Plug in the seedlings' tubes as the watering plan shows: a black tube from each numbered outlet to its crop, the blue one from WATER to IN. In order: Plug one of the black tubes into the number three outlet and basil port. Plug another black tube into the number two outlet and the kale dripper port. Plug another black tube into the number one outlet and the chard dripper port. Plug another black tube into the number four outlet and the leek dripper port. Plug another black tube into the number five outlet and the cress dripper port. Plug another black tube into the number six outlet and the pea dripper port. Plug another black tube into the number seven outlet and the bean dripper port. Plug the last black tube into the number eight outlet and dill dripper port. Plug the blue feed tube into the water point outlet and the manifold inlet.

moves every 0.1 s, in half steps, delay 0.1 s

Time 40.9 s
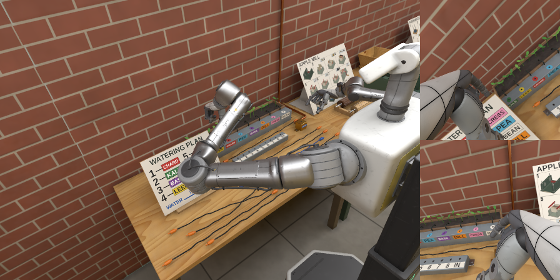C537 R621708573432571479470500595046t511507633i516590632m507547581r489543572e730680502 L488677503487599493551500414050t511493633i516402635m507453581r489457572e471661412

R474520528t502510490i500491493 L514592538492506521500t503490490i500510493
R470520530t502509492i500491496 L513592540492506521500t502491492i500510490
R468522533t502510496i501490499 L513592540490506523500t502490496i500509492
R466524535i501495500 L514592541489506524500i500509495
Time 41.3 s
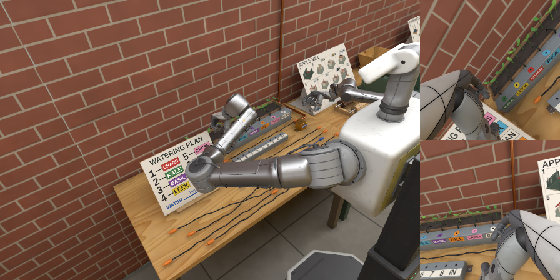C537 R615713580432570478470500595027t515520623i517578623m507547581r489543572e722684507 L491696512471595486547501412030t515480623i516416626m507453581r489457572e477669421

R466524535t501505500i501495500 L514594541489508524500t501495500i501509499e536530549
R468522533t500504500i500496500 L513594540488508526500i501505500e540528550
R470520530t501505500 L511592538488508526500t500498500i500505500e546532552
R476516525 L511588536489508524500t500497500i500503500e551542546
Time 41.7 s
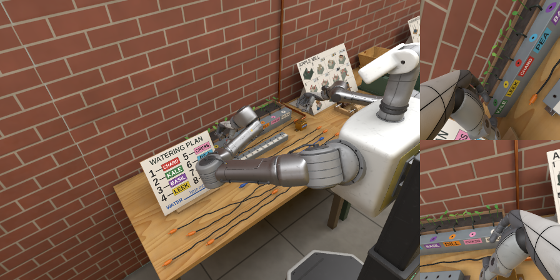C537 R608718588432570478470500595016t516526622i518571624m507547580r489543572e712688512 L493717521453586479543500409019t516474622i517425624m507453580r489457572e486676431

R480514520t500501499i500498499 L510584530490506523500t500501499i501505499m500500499r500500499
R482510517t500505499i501494498m500500498r500501498 L508570523493506520500t500496498i501509497m500500497r500500497
R485508514t500501500i500499500m500500499r501500500 L505554516495504514500t500499500i500499500m500499500r501500500
R490504507t500504499i500497499m500500499r500500499 L504538508498502506500i499497501m500500501r500500501
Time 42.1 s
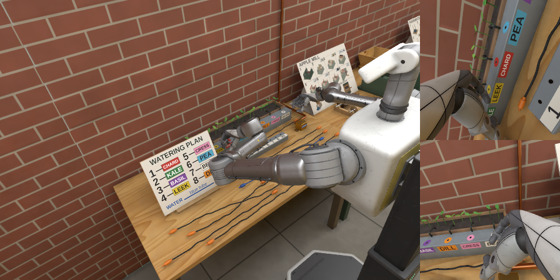C537 R603722593432570478470500595010t517531622i518568622m507547579r489544571e707690515 L494733527440576475538500408013t516472621i518432622m507453578r489457570e495683439

R492502504t500500501i500503501m500500501r500500501 L502522501500502503500t500500501
Ri500502501 L498508499i500499500
Rt500499501 L500502497
hold
